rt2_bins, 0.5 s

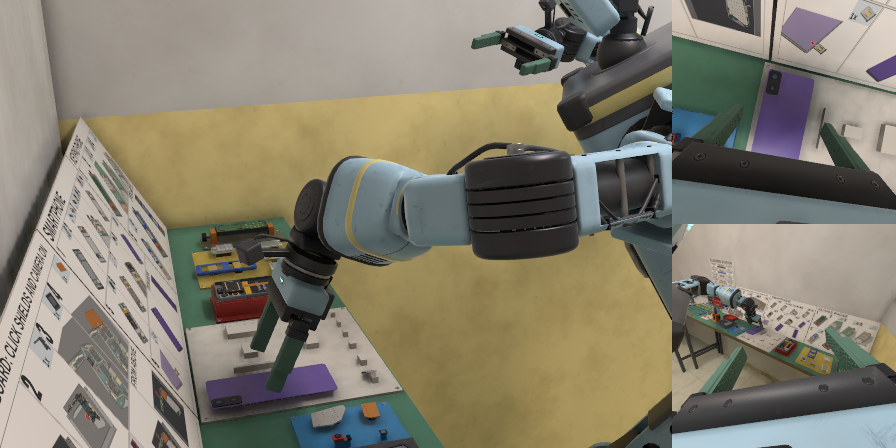R 322 -291 361, 54 84 -7, 79 -48 37, 110. L 551 406 46, 37 23 -90, 51 -86 -1, 108. Base. Camera 195 1258 501, 28 -92 -29, -96 -28 -4

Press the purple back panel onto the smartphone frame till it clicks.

0 128 128 128 128 128 128 0 128 127 116 128 128 128 62 128 128 128
